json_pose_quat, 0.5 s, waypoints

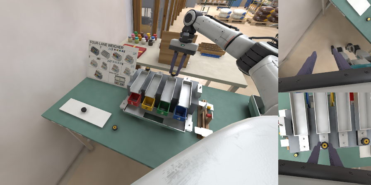R 506 -454 992, -10 20 -98, 89 46 0, 28. L 320 335 1091, 0 0 -100, 1 -100 0, 61. Base. Head -27 46. Camera 141 -36 1360, 61 -32 -72, -46 -89 0
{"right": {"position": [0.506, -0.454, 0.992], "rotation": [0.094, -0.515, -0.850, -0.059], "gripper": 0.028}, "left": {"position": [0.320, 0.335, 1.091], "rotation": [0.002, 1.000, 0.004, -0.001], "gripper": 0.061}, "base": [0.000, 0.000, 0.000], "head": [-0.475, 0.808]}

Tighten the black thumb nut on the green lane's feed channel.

{"right": {"position": [0.506, -0.453, 0.991], "rotation": [0.083, -0.437, -0.894, -0.042], "gripper": 0.038}}
